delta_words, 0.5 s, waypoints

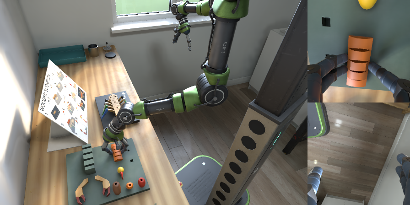R 219 644 1358, 0 100 0, -63 0 77, 126, tips 0 -75 146, 12 74 147, -12 74 147. L -153 818 587, 1 100 1, -94 2 -33, 35, tips 0 25 146, 12 -26 147, -12 -27 147. Base. Camera 851, 2 66 75, 100 -3 0

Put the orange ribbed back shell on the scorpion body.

R right 0 tipaway 0 L right 1 up 18 away 1 ccw 1 close 17t500488496i500511497m500510497
